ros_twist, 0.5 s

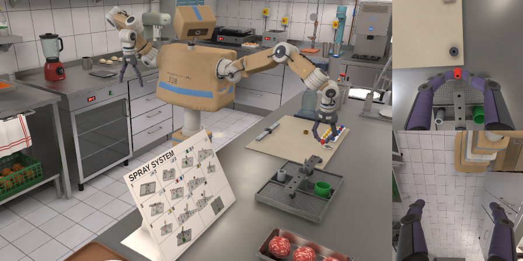R 289 -191 289, 0 0 -100, 0 100 0, 126, tips 0 -74 146, 0 74 147. L 95 767 143, -12 0 -99, 2 100 0, 12, tips 0 15 145, 0 -14 146. Base. Camera 1536 1066 774, -76 -51 -40, -56 83 1

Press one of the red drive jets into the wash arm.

right_twist: {linear: {x: -0.001, y: -0.001, z: 0.000}, angular: {x: 0.00, y: 0.00, z: 0.00}}
right_gripper: {position: 0.126}
right_thumb: {thumb_x: 0.000, thumb_y: 0.000, thumb_z: 0.000}
right_index: {index_x: 0.000, index_y: 0.000, index_z: 0.000}
left_twist: {linear: {x: 0.000, y: -0.001, z: 0.001}, angular: {x: 0.00, y: 0.00, z: 0.00}}
left_gripper: {position: 0.000}
left_thumb: {thumb_x: 0.000, thumb_y: 0.000, thumb_z: 0.000}
left_index: {index_x: 0.000, index_y: 0.000, index_z: 0.000}
cmd_vel: {linear: {x: 0.145, y: 0.002}, angular: {z: 0.000}}
